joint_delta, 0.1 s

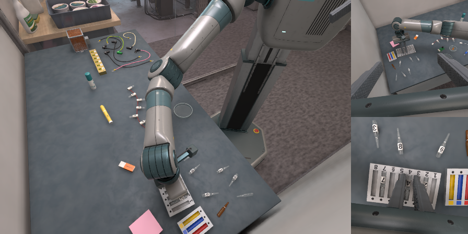R joints 49 38 -37 68 -116 102 71, 657 -391 26, -13 18 -97, 84 55 0, 17. L joints 159 20 -135 130 -3 5 -34, 461 -69 498, 29 -71 -64, -92 -39 1, 128. Torso joints 797. Camera 852 -386 652, -62 -7 -78, -14 99 2

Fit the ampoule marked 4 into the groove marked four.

R505503502509504510506500
